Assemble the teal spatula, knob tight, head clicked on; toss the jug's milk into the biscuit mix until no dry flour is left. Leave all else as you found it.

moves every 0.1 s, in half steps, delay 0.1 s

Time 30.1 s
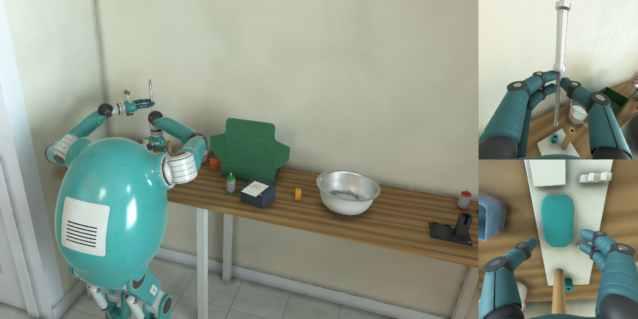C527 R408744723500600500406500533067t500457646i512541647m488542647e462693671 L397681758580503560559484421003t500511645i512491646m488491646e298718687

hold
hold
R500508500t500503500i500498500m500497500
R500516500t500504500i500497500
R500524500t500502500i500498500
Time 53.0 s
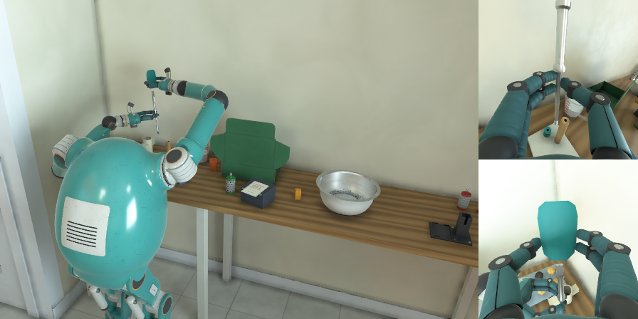C527 R401651756425508565566503575052t500465646i512535647m488534646e484639655 L402694752582502557557485419003t500511645i512491646m488491646e306734680

R503510499
R503512499
R501510498 L500498500
R501510498
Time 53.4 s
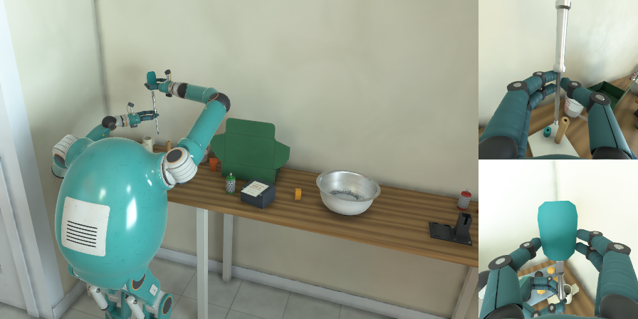C527 R401653756425507566566502575052t500465646i512535647m488534646e486642656 L402694752582502557557485419003t500511645i512491646m488491646e305734680

R501510498
R501508498
R500508500
hold
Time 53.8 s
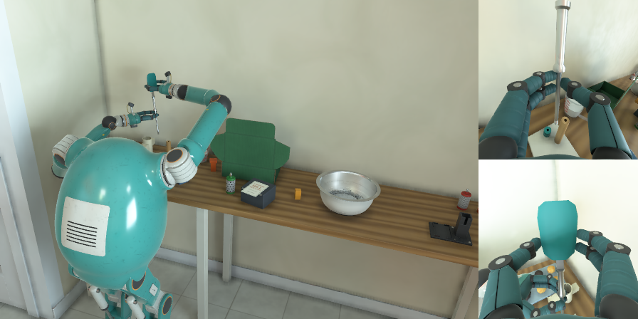C527 R401655756425507566566502575052t500465646i512535647m488534646e488644656 L402694752582502557557485419003t500511645i512491646m488491646e305734680

R500504500
hold
hold
hold
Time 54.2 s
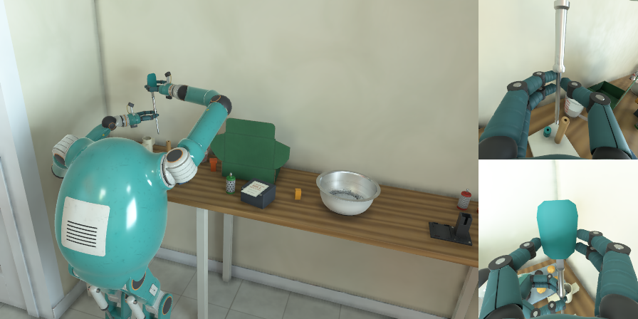C527 R401655756425507566566502575052t500465646i512535647m488534646e488644656 L402694752582502557557485419003t500511645i512491646m488491646e305734680

R500502500499498497500
R499500502497500496500
R496498503495500496500
R496496505495500493500t500504499m500495499
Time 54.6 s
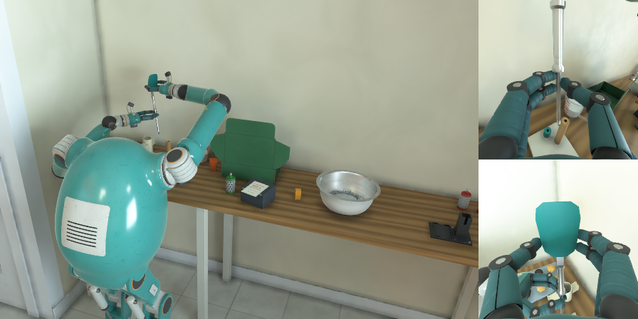C527 R401655756425508565566502576051t500466646i512534646m488534646e486642656 L402693752582501557557485419003t500510645i512490647m488491646e306734680

R494494504495500493500
R496496505495500496500 L500502500
R499502502497500496500
R502506501
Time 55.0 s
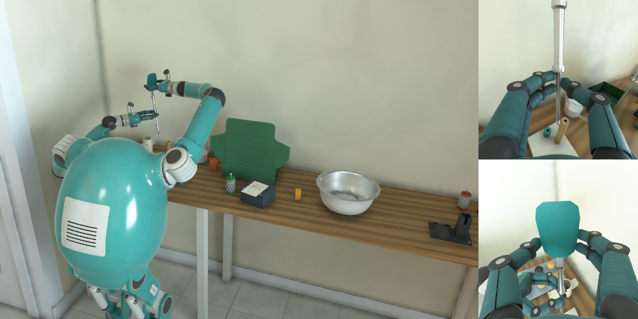C527 R400655757425515564565502576051t500466646i512534646m488534646e480635655 L402694752582502557557485419003t500510645i512490647m488491646e306734680

R501510498
R501512498
R501508498 Li500511495m500507498
R500506500t500504500i500498500m500495500
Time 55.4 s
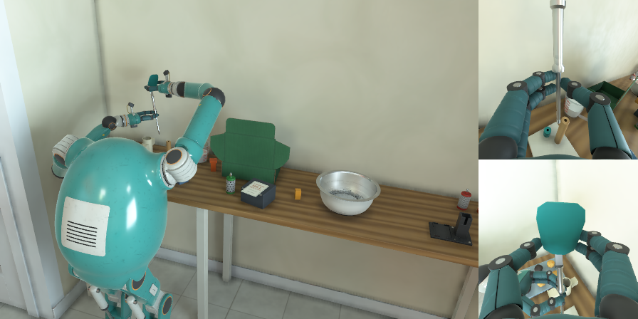C527 R400656757425515565566502576049t500467645i512532646m488534646e481636655 L402694752582502557557485419003t500510645i512490647m488491646e306734680

hold
hold
Rt500504499i500498500m500494499
hold
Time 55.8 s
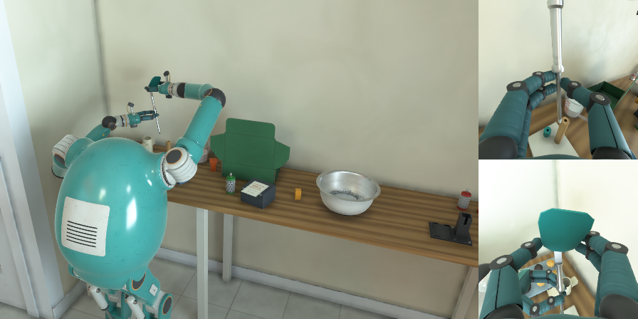C527 R400657757425515565566502575047t500468646i512531646m488534646e481637655 L402694752582502557557485419003t500511645i512490647m488491647e306734680

hold
hold
R500498500
R500496500
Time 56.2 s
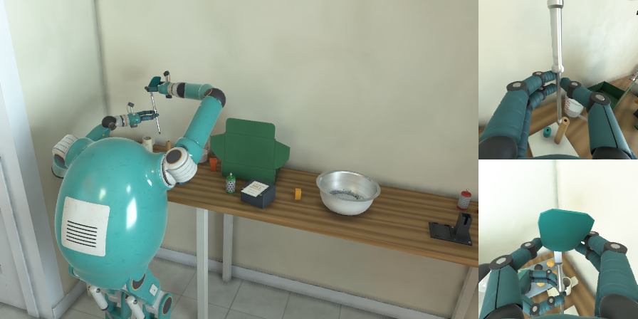C527 R400657757425515565566502575047t500468645i512530646m488533646e481637655 L402694752582502557557485419003t500511645i512490647m488491647e306734680

R499494502
R499494502
R500494500498500499500 L500502500501500503500
R503498499498500495500 L499508502504500506500
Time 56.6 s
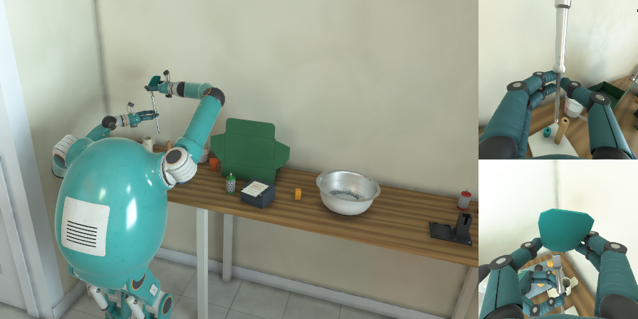C527 R400656757425515565565502576047t500468645i512530646m488533646e481636655 L402694752582502557557485419003t500511645i512491646m488491647e306734680

R506502496498498490500 L496514505505498509500
R510510494497496488500 L493522505507498512500
R512514493494494484500 L493526505508500515500
R512518495494494481500 L492528507510500516500
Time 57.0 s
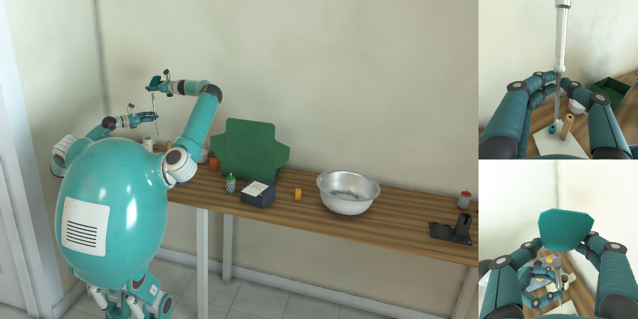C527 R401657756425521563564499577047t500468645i512530646m488533646e478632653 L402697752581505558558492419003t500511645i512491646m488491647e304733680

R510518494494496479500 L491528509510498516500
R510522494496496480500 L492528507510498516500
R510522494495494482500 L492526507509498518500
R509524495495494482500 L492524507509498518500
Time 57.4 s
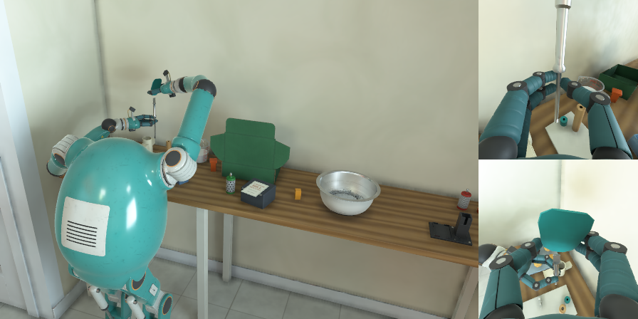C527 R404661755427534559561493579047t500468645i512530646m488533646e472627651 L400703754580510559559505419003t500511645i512491646m488491647e300731679

R506522496495496482500 L493520505508498515500i500510496m500508496
R504516495495498487500 L494516504506500510500
R504510497497498492500 L496510503505500507500
L499506502
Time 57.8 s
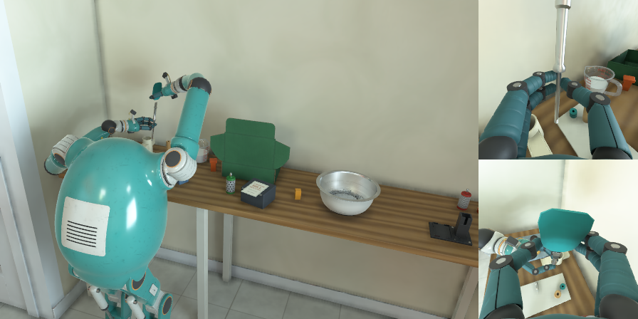C527 R405666754430545555557489581047t500468645i512530646m488533646e467625651 L398708755578515561559516421003t500511645i512491646m488491647e298729679

R502502501501500498500
hold
hold
hold
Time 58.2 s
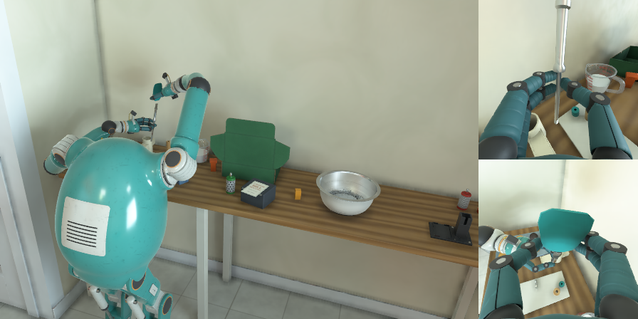C527 R406667753430546555556488582047t500468645i512530646m488533646e466625651 L398709755578516561558518421003t500511645i512491646m488491646e298729679

R500502500
R500504500501500503500
R503506499504500506500
R505508498504500506500
R503508499504500506500
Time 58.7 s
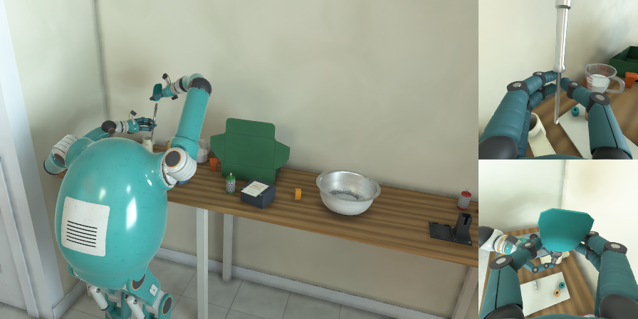C527 R406668753429543556557488581047t500468645i512530646m488533646e469626651 L398709755578516561558518421003t500511645i512491646m488491646e298729679

R500508500
R500508500501500503500
R498504499
hold
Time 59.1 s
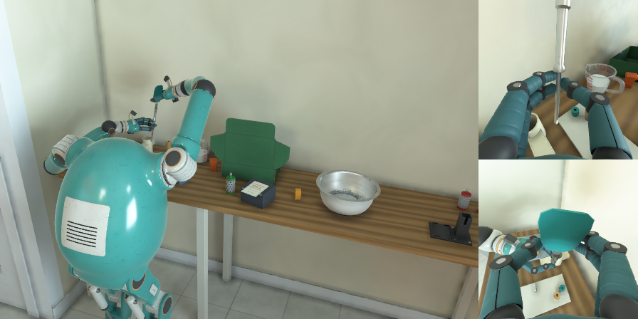C527 R406670753428541556557489581047t500468645i512530646m488533646e472628652 L398709755578516561558518421003t500511645i512491646m488491646e298729679

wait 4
R500502500
R502502501
R502504501
R501504503502500501500
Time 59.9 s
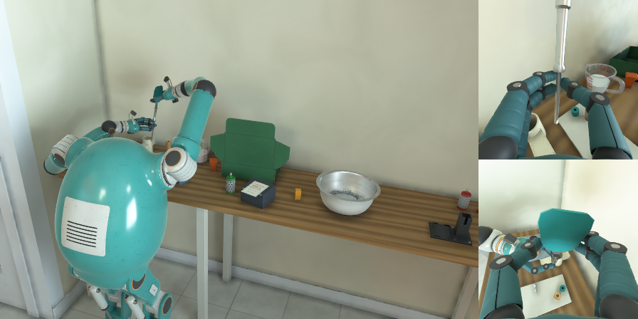C527 R406670753428541556557489581047t500468645i512530646m488533646e472628652 L398709755578516561558518421003t500511645i512491646m488491646e298729679

R499506502
R500508500
R498506499
R498504499
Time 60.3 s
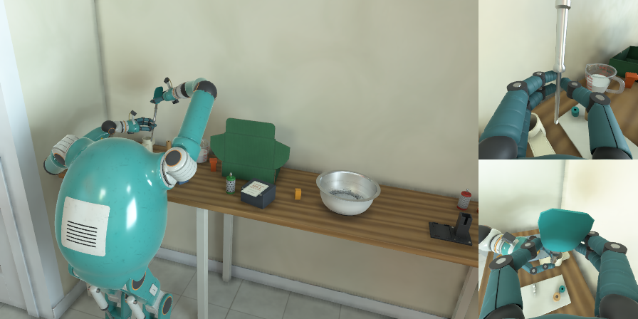C527 R406671754428540556557488581047t500468645i512530646m488533646e473629653 L398709755578516561558518421003t500511645i512491646m488491646e298729679

hold
R500500500
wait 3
R500502500
R497504501
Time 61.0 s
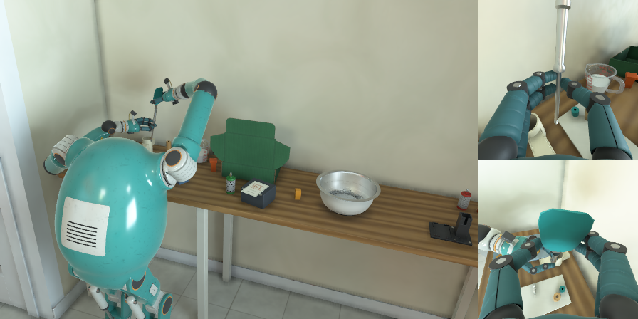C527 R406672754428540557557488581047t500468645i512530646m488533646e473629653 L398709755578516561558518421003t500511645i512491646m488491646e298729679

R497504501497500501500
R500504500
R500502500
hold
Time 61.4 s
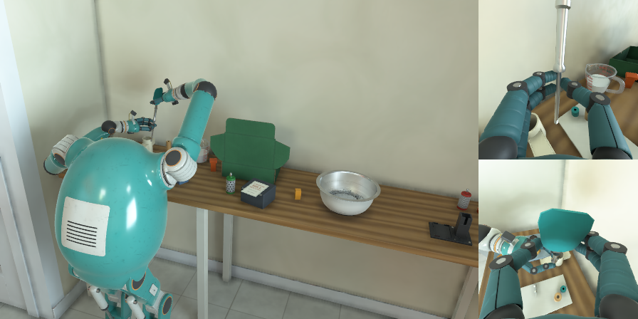C527 R406673754428540556557489581047t500468645i512530646m488533646e472629653 L398709755578516561558518421003t500511645i512491646m488491646e298729679

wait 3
Rt500502500m500497500
Rt500501500m500499500
Rt500498500i500502500m500502500
Rt500497500i500503500m500503500
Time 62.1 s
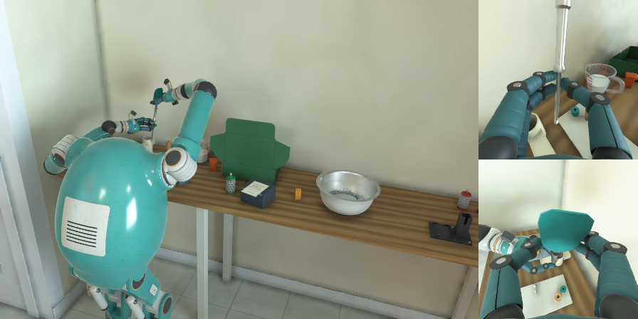C527 R406673754428540556557489581047t500467646i512530646m488534646e472629653 L398709755578516561558518421003t500511645i512491646m488491646e298729679

Rt500496500i500505500m500504500
Rt500492500i500510500m500508500
Rt500485500i500517500m500515500
Rm500511500
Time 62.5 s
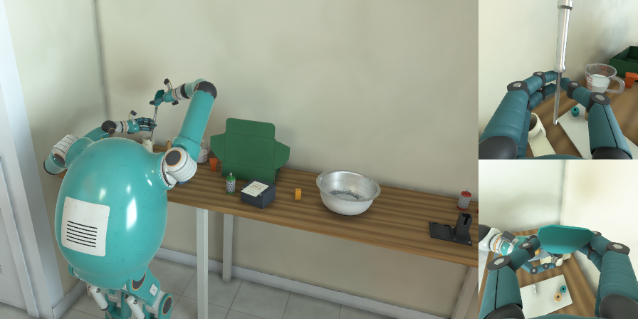C527 R406673754428540556557489581060t500461646i512537646m488540646e472629653 L398709755578516561558518421003t500511645i512491646m488491646e298729679

hold
Ri500504500
hold
hold
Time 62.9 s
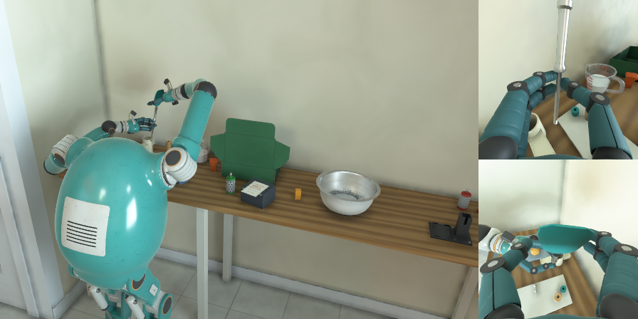C527 R406673754428540556557489581081t500450646i512549646m488549646e472629653 L398709755578516561558518421003t500511645i512491646m488491646e298729679

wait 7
Li500509497m500509497
hold
R503500499
R507496495
R514492489
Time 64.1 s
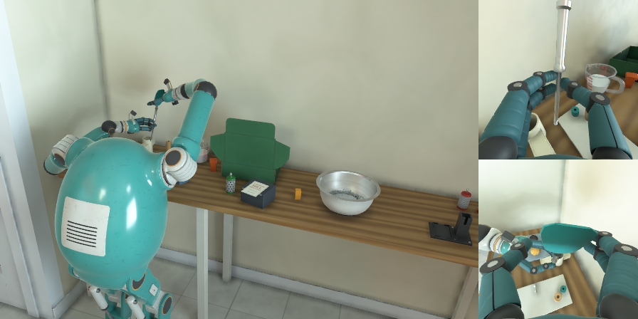C527 R406673754428540556557489581082t500450646i512549647m488549646e473629653 L398709755578516561558518421003t500511645i512491647m488491647e298729679

R522486482
R532482475
R535482470 L500498500
R532486467500502504500 L503496499
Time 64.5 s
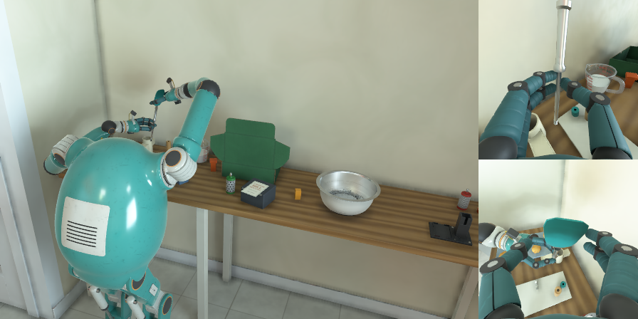C527 R411670750428540556557489581082t500450646i512549647m488549646e477627649 L398709755578515561558518421003t500511645i512491647m488491647e298729679

R521494466500506509500t500510500i500492500m500491500 L506490496499502497500
R509506464501512516500t500513500i500488500m500488500 L512482495498504495500
R496514467502514519500t500512500i500488500m500488500 L516476494496506494500
R492518471500512518500t500508500i500488500m500488500 L520476492496508494500
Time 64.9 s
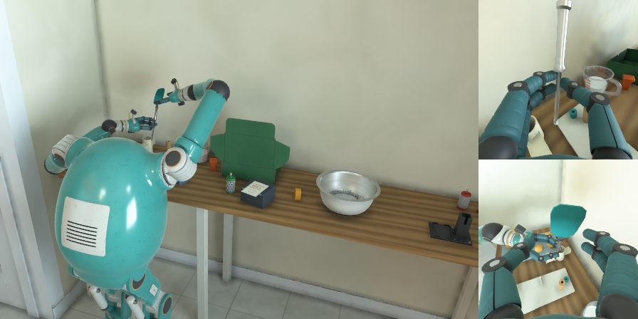C527 R415669743428535560562493578068t500457646i512543647m488543646e488626643 L399706755579514560558517420003t500511645i512491647m488491647e298729680

R485522475500512518500t500501500i500498500m500498500 L520476492496508494500
R485522475501512516500t500504500i500497500m500496500 L520476490496506494500
R490520475501514516500t500501500m500499500 L528478489495508491500
R489516472500516518500t500504499i500496499m500496499 L534478485495510491500
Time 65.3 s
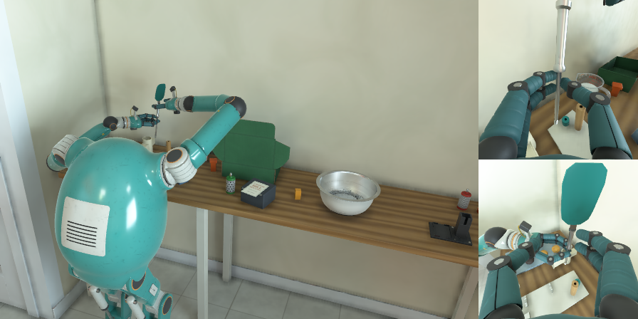C527 R413673737431525567570501572054t500463646i512535647m488535647e504644645 L404701753583513555554511417003t500511645i512491647m488491647e300727683

R493514472499520515500t500501500i500499500m500499500 L534484485495510491500
R497508470497524510500t500504500i500497500m500497500 L537492483496510489500
R503506466494528504500t500502500m500499500 L536500484495510491500
R511504468490530497500t500503500m500498500 L531506486495508493500
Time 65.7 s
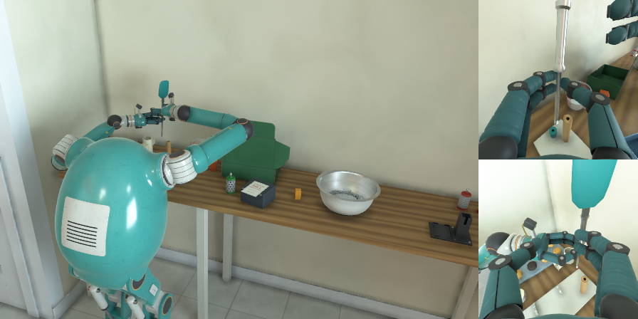C527 R412676731439520577579509560048t500467645i512533646m488532646e511667648 L412698749587508548548505412003t500511645i512491647m488491647e305727685

R516502468486530491500t500499500m500500501 L520508492498504495500
R518500468486530487500t500499500 L509508495499502497500
R519500469486532484500t500499500 L504506497
R521500470485532486500
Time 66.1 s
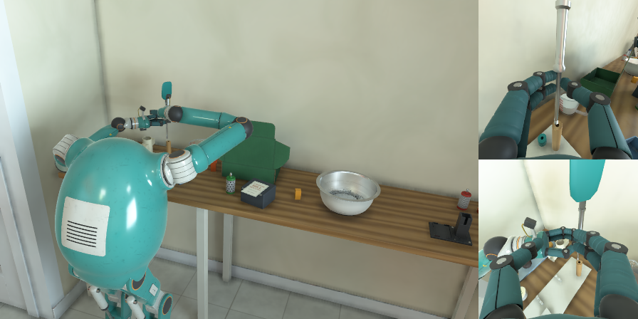C527 R415677724459529587591509540046t500468645i512531646m488531647e509663649 L417699747589506545545501411003t500511645i512491647m488491647e308729686

R520498472485530486500m500500499
R516500477486526487500
R511500481489522490500
R509500486492514494500
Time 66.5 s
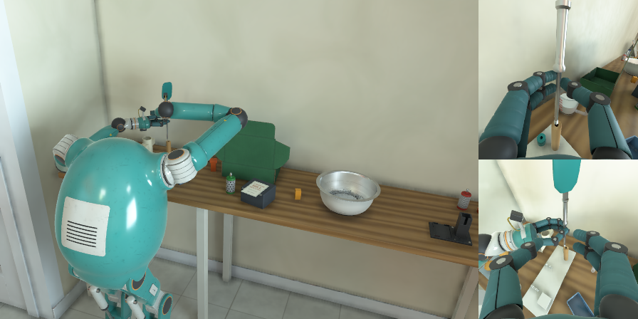C527 R420677718482542589598503518046t500468645i512531646m488531647e503654651 L417699747589506545545501411003t500511645i512491647m488491647e308730686

R506498492495508496500
hold
hold
hold
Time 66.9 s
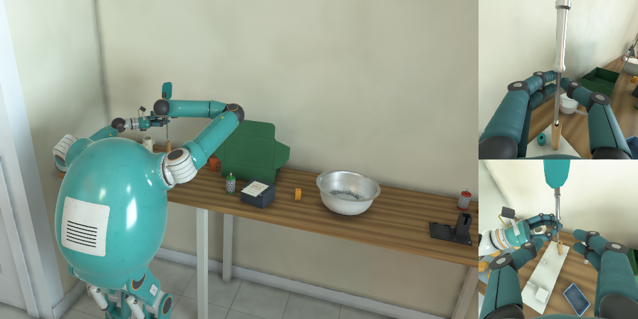C527 R421677716490545589599500511046t500468645i512531646m488531646e501651651 L417699747589506545545501411003t500511645i512491647m488491647e308730686

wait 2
L501502498501500498500
L501506498502500496500
L503510499502500496500
L503512499502500496500
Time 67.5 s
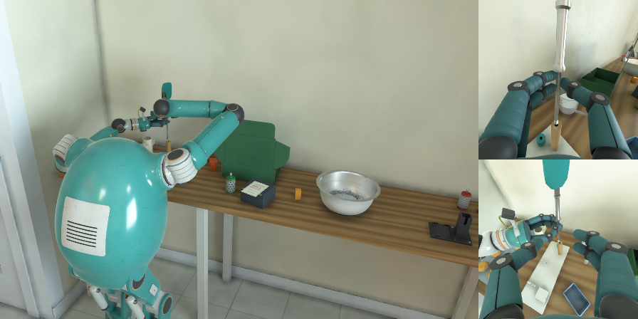C527 R421677716490545589599500511046t500468645i512531646m488531646e501651652 L417700747589504545545501411003t500511645i512491647m488491647e308731685

L503512499
L500512500
L500512500
L500512500
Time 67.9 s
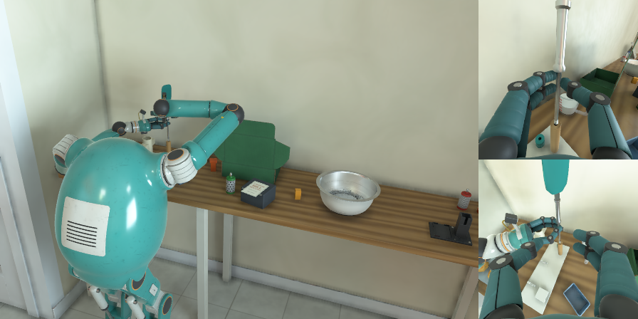C527 R421677716490545589599500511046t500468645i512531646m488531646e501651652 L417703747589503545545501411003t500511645i512491647m488491647e308732683

L500508500
L500506500
hold
hold
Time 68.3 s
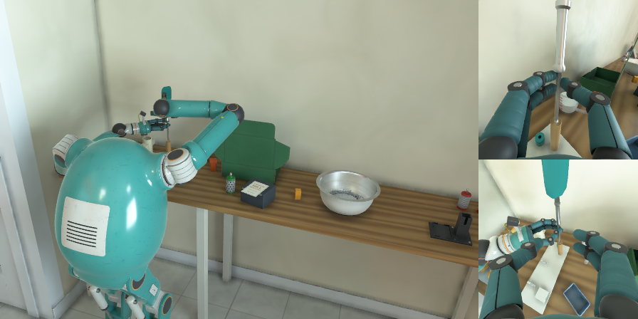C527 R421677716490545589599500511046t500468645i512531646m488531646e501651652 L417705747589503545545501411003t500511645i512491647m488491647e308733683

hold
L500506500
L500516500
R499500502500502500500 L499530502
R497502505500504500500 L499540502
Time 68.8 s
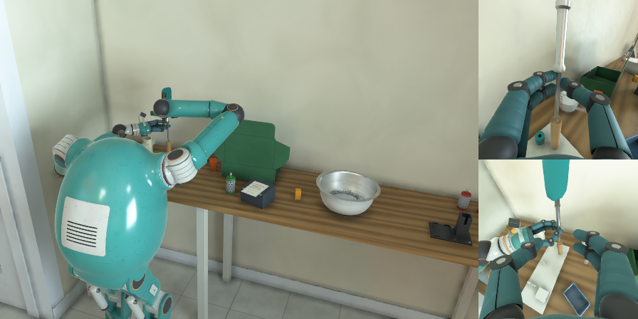C527 R421677716490545589599500511046t500468645i512531646m488531646e501651651 L417706747589503545545501411003t500511645i512491647m488491647e308733682

R492502512500510500500 L499548502
R485502522497518501500 L499548502
R480502532497526501500 L498546499
R475504541497532501500 L497540501
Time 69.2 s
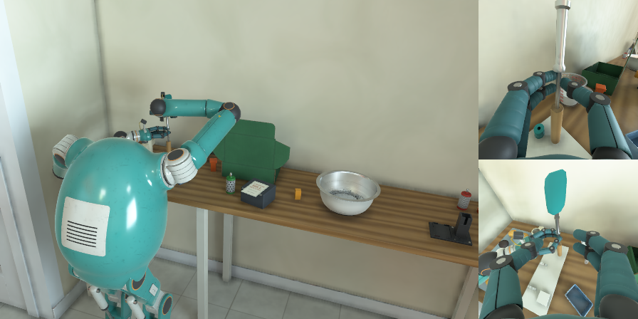C527 R420677719497546589600500503046t500468645i512531646m488531646e495651655 L417716747589502545545501410003t500511645i512491647m488491647e306735680

R475504543496534500500 L499528502t500490496i500510496m500510496
R475504543496534500500 L500516500
R475502541498532499500 L500508500
R477502538498530499500 L500504500
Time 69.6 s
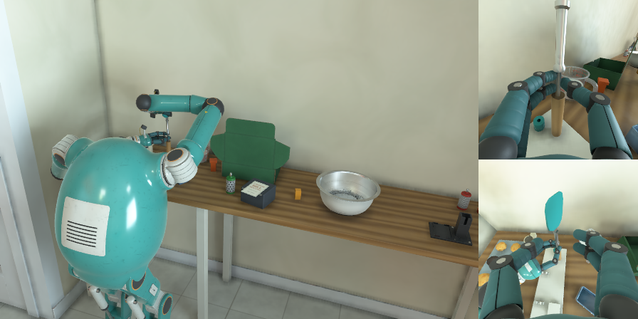C527 R415678729521549584597500475046t500468645i512531646m488531646e473649664 L417723747589502545545501411003t500511645i512491647m488491647e305736678

R482502527498524499500
R489502517500516500500
R496500509
hold
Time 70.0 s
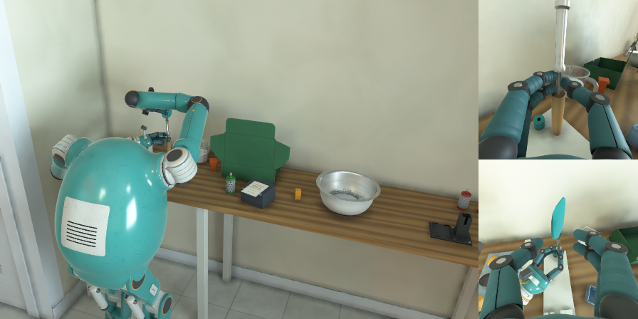C527 R412679735534550580592500460046t500468645i512531646m488531646e463650666 L417723747589502545545501411003t500511645i512491647m488491647e305736678

hold
hold
hold
R500502504500506500500t500505500i500495500m500496500
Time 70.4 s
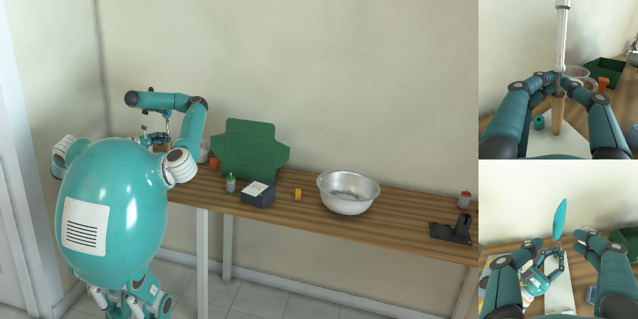C527 R412679735534550580592500461046t500468645i512531646m488531646e463650666 L417723747589503545545501411003t500511645i512491647m488491647e305736678

R498502508500512500500
R497502516500518500500t500505500i500495500m500496500
R496504522500524500500t500505500i500495500m500496500
R499506526500526500500m500496500
